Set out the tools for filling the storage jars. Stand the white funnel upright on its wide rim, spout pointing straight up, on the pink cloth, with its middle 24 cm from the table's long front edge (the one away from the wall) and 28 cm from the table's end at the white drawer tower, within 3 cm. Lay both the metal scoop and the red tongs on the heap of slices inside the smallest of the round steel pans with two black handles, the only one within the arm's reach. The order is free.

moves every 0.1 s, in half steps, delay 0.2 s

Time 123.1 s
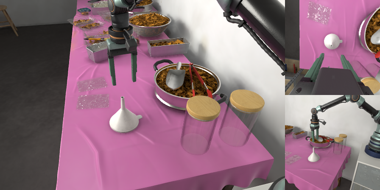C537 R486594394500600500595500531056

hold
hold
hold
hold
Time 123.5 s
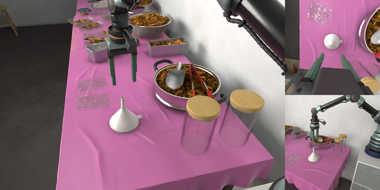C537 R486594394500600500595500531056

done
